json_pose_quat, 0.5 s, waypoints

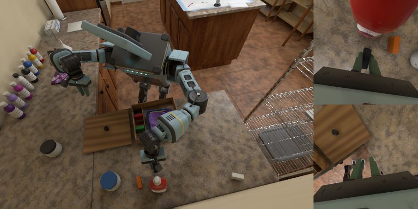R 441 -221 1094, 16 0 -99, 16 -99 2, 22. L 674 293 974, 24 12 -96, 46 -89 0, 19. Base. Camera 825 398 1763, -53 -23 -82, -32 95 -5
{"right": {"position": [0.441, -0.221, 1.094], "rotation": [0.005, 0.993, 0.081, 0.081], "gripper": 0.022}, "left": {"position": [0.674, 0.293, 0.974], "rotation": [0.032, -0.962, -0.237, -0.131], "gripper": 0.019}, "base": [0.000, 0.000, 0.000]}

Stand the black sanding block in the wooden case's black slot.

{"left": {"position": [0.617, 0.259, 1.035], "rotation": [0.020, -0.982, -0.133, -0.135], "gripper": 0.015}, "base": [0.000, 0.000, -0.001]}
